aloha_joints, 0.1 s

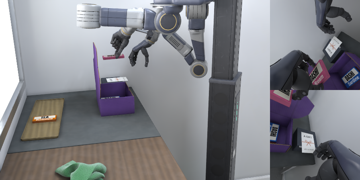R joints 70 4 -83 133 -2 -96 8, 378 -149 165, 0 0 -100, 100 10 0, 60, tips 15 9 125, 21 84 126, 4 85 125, -12 85 122, -27 87 109. L joints 28 95 -95 125 47 -73 42, 416 29 252, 37 27 -89, -58 82 0, 30, tips 15 -16 124, 15 -77 125, 6 -45 63, -10 -42 56, -22 -41 51. Torso joints 682. Base. Camera -400 1463 610, 43 -85 -31, -90 -44 -3
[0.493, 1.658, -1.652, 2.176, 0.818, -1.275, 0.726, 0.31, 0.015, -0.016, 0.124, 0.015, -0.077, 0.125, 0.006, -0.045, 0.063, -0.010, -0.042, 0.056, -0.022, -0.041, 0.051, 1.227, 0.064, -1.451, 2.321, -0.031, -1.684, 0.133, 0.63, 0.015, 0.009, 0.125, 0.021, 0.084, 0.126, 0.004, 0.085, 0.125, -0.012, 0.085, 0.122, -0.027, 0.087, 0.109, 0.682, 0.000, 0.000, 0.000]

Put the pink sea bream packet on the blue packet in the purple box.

[0.488, 1.506, -1.867, 2.134, 0.553, -1.222, 0.813, 0.15, 0.015, -0.028, 0.122, 0.016, -0.066, 0.123, 0.006, -0.044, 0.063, -0.010, -0.042, 0.057, -0.021, -0.041, 0.052, 1.205, 0.089, -1.440, 2.324, -0.017, -1.691, 0.157, 0.63, 0.015, 0.009, 0.124, 0.021, 0.084, 0.126, 0.004, 0.084, 0.125, -0.012, 0.085, 0.122, -0.028, 0.087, 0.109, 0.680, 0.000, 0.000, 0.000]
